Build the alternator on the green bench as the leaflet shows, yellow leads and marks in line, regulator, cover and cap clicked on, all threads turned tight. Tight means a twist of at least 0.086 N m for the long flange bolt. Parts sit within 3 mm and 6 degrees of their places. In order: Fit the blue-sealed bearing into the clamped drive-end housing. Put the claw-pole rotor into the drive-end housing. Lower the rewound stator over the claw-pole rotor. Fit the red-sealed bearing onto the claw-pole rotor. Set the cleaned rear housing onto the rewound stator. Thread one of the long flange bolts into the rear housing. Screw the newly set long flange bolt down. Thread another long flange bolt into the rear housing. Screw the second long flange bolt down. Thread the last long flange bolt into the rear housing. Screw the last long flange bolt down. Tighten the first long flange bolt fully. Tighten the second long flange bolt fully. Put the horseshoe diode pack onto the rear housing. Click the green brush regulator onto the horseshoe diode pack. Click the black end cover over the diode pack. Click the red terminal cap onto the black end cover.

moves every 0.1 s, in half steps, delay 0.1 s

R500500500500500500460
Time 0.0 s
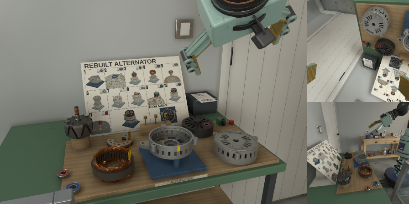C521 R548526400526556579408538504176e562373297

R492496498499502504460
R480490497498506510460
R458494494493512519460
R434508491490518526460
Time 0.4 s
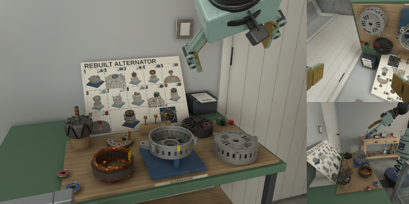C521 R545525400526558578406533506144e563372296

R414524488486522532460
R405534486485524536460
R403536485485526538460
R405540486485528538468
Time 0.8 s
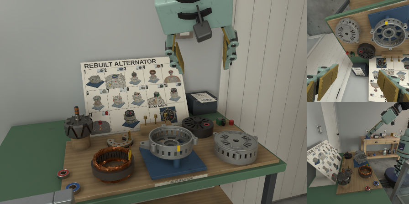C521 R526530397524570567403511523087e558374294

R403544485483530537500
R405544486482530535500
R406544488482532533500
R408546489482532533500
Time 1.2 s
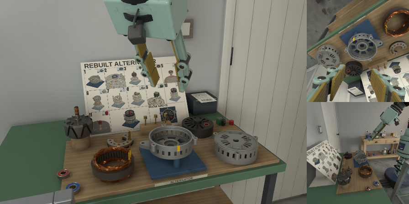C521 R505539394520582553412492546062e549381297

R407548486482532533500
R409548485482534531500
R409548487481536528500
R409550487479536526500
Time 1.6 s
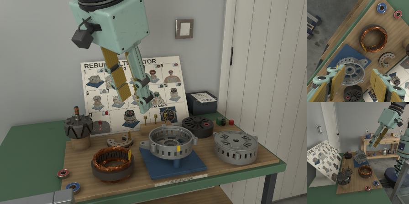C521 R484550390514592538431482570062e540391303

R411550487480538524500
R411552487478538522500
R413554488478538522500
R414554488479540520500
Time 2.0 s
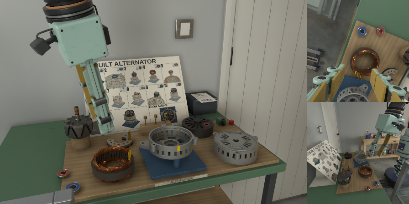C521 R464560388509598520458486589062e531405310

R421552487479536518500
R432548490480532514500
R450540494485526513500
R466532496489518510500
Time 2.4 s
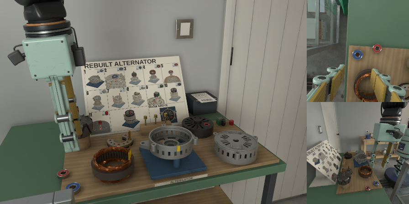C521 R447571385504600504485496599062e522422317

R482520498494510507500
R494510499497504505500
hold
hold
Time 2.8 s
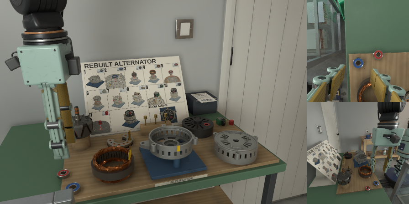C521 R444574385501600500492500600062e520428320

hold
R502504500
R502516500e502516500
R500534500e500536500
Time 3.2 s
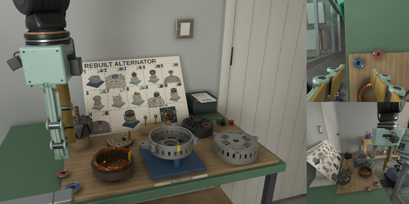C521 R444575385500600500491500600062e521427321

R500550500e498548500
R500554500e498548501
R500548500e498546501
R500544500e500542500
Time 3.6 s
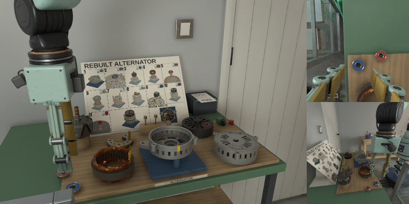C521 R444586385500600500491500600062e520436321

R500540500e500540500
R500538500e500538500
R500536500e500536498
R500526500e503532497
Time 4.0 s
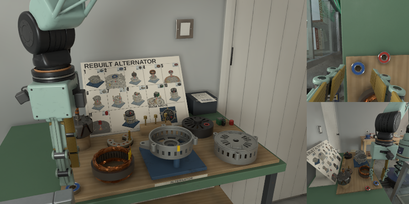C521 R444595385500600500491500600062e520445321

hold
hold
hold
hold
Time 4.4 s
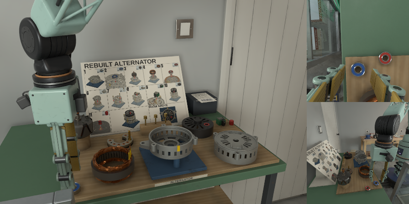C521 R444596385500600500491500600062e521449321

hold
R500510500
R498520500
R498528501
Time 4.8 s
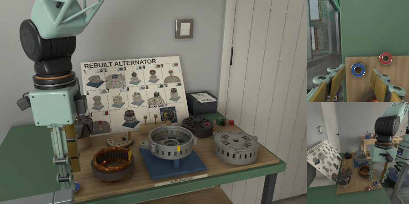C521 R444598385500600500491500600062e520450321

R500528500
R500526500
R500520500
R500510500
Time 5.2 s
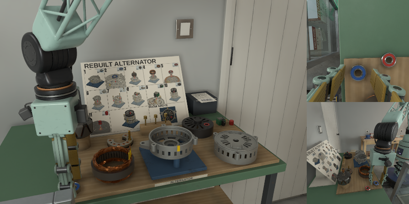C521 R444604385500600500491500600062e519454322

R500504500
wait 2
R500500500500500500460
R500500500500500500460
R500500500500500500460
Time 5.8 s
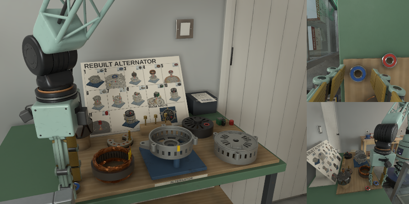C521 R444605385500600500491500600062e519454322

R500500500500500500460
R500500500500500500461
hold
hold
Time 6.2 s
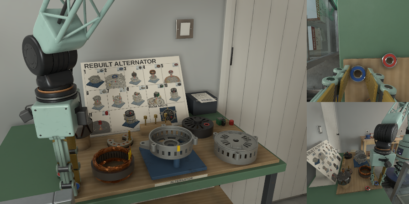C521 R444605385500600500491500600038e519454322

hold
R500484500500502500500
R502464500500504500500
R509434504500512500500
R520418511498520500500
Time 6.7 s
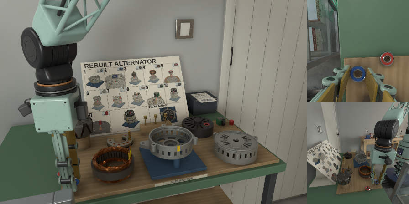C521 R444599385500600500494500600038e520452321

R541414520499526498500
R559420530499528498500
R575434538499528498500
R586448543497528497500
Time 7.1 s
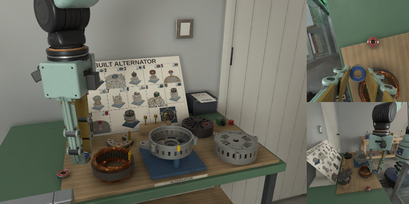C521 R454581390499600501514499599038e528439320

R592464546499528498500
R596472547499528498500
R595482549499528498500
R597492550499528498500
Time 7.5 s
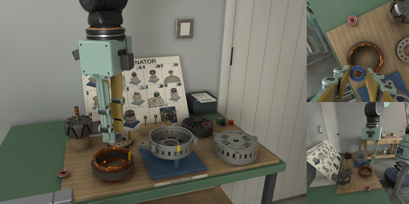C521 R474574400499600500535500594038e542429324

R597504550500528498500
R595510549500528498500
R594522547501528496500
R590532544501528496500
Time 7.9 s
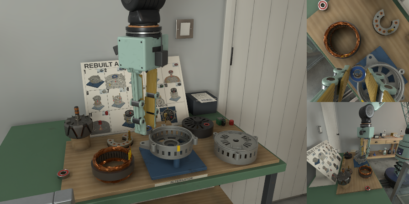C521 R495575410499600499554501584038e554426331

R576542536500524498500
R557546528500522498500
R533544518502516499500
R517536508503510497500
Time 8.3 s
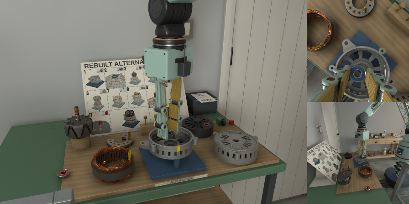C521 R510584418499600499569502573038e561428338

R506520501502506499500
hold
hold
hold
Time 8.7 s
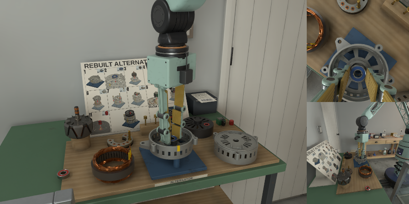C521 R512588418500600500571500570038e561430340

R498508501
R497516503
R497520503
R500514502
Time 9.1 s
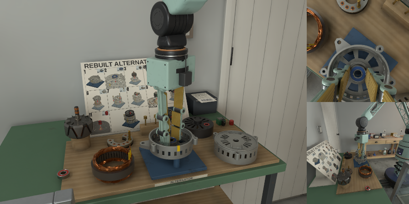C521 R511590419500600500571500570038e560432341

R500508500
hold
hold
R500504498500500500513
